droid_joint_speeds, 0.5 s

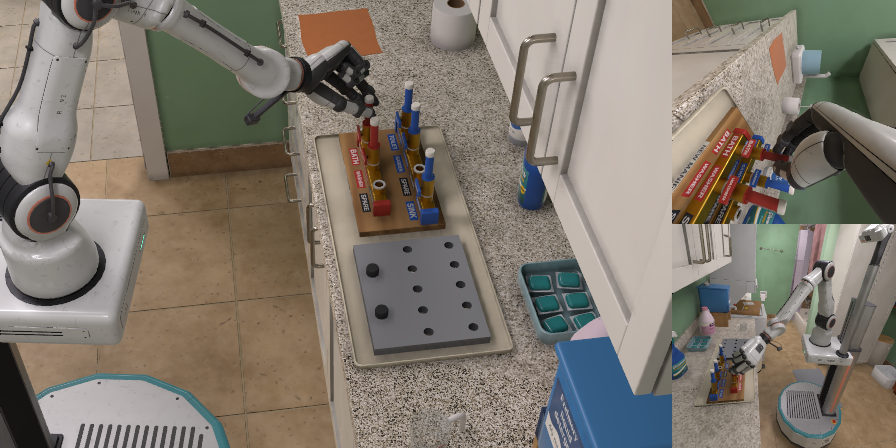R joints -39 18 120 -7 -22 -48, 594 419 149, 77 0 -63, 1 100 1, 8, tips 20 51 176, 34 81 178, 10 80 178, -14 61 79, -31 59 73. Torso joints 580. Camera 586 -1113 1352, -2 71 -71, 100 3 0

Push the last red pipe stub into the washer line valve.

[0.00, 0.00, 0.00, 0.00, 0.00, 0.00, 0.83, 0.003, -0.022, 0.001, 0.001, 0.019, 0.000, 0.000, 0.025, 0.000, 0.000, -0.006, 0.009, 0.001, -0.004, 0.006, 0.000]
